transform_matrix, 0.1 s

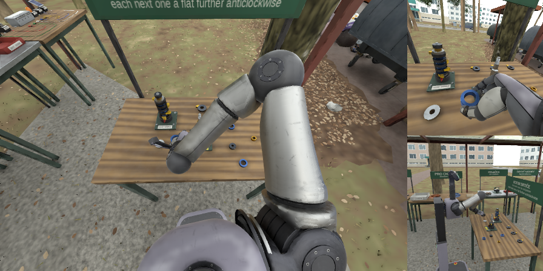R 436 43 148, 47 46 -75, 70 -72 0, 23, tips 13 15 104, 12 63 105, 5 37 57, -8 35 51. Base. Head -11 57. Camera 120 -14 628, 54 -10 -84, -19 -98 0
matrix: 0.542 0.697 0.470 0.436 0.522 -0.717 0.461 0.043 0.659 -0.005 -0.753 0.148; gripper: 0.023; thumb: 0.013 0.015 0.104; index: 0.012 0.063 0.105; middle: 0.005 0.037 0.057; ring: -0.008 0.035 0.051
base: 0.000 0.000 0.000
head: -0.192 0.988

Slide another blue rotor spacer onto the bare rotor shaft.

matrix: 0.528 0.709 0.468 0.465 0.532 -0.705 0.469 0.000 0.662 0.001 -0.749 0.201; gripper: 0.008; thumb: 0.013 0.022 0.103; index: 0.013 0.057 0.104; middle: 0.005 0.037 0.055
head: -0.194 0.986
